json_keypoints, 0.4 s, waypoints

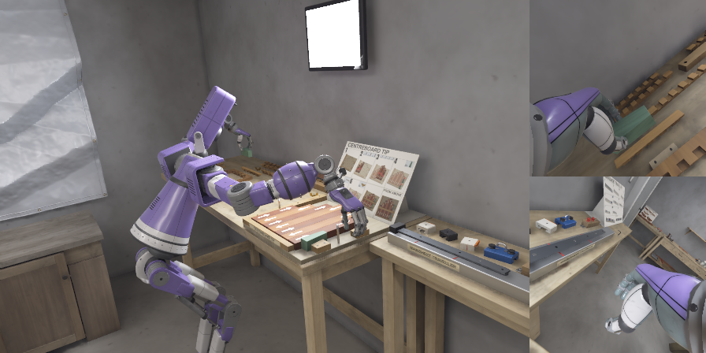R 330 -743 127, 0 0 -100, 10 -99 0, 46, tips 15 16 125, 20 77 125, 4 77 125, -13 78 122. L 594 543 152, 0 0 -100, -99 12 0, 28, tips 15 -25 124, 21 -67 125, 4 -68 125, -12 -69 122. Base. Camera -496 -1726 703, 45 85 -28, 87 -49 -10
{"right": {"points": [330.0, -743.0, 246.9, 326.9, -710.1, 126.9, 333.7, -775.7, 126.8], "thumb": [15.2, 16.1, 124.8], "index": [20.5, 77.1, 125.0], "middle": [3.8, 77.1, 125.4], "ring": [-12.8, 77.7, 121.6]}, "left": {"points": [594.7, 542.9, 271.5, 570.9, 545.9, 151.6, 618.1, 540.1, 151.5], "thumb": [14.6, -25.2, 123.9], "index": [21.2, -67.3, 125.1], "middle": [4.2, -68.3, 124.9], "ring": [-12.2, -68.7, 121.9]}, "base": [0.0, 0.0, 0.000]}

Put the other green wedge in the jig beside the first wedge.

{"right": {"points": [328.3, -744.1, 247.2, 326.7, -710.7, 127.4, 333.5, -776.0, 127.1], "thumb": [15.2, 15.5, 124.8], "index": [20.4, 77.5, 124.9], "middle": [3.8, 77.0, 125.5], "ring": [-12.8, 77.0, 121.6]}, "left": {"points": [594.7, 542.2, 271.8, 578.2, 544.2, 151.8, 610.8, 540.6, 151.7], "thumb": [15.6, -53.2, 114.9], "index": [20.2, -53.3, 121.1], "middle": [3.9, -60.3, 122.5], "ring": [-12.2, -62.7, 119.9]}, "base": [-6.6, -69.1, -0.001]}
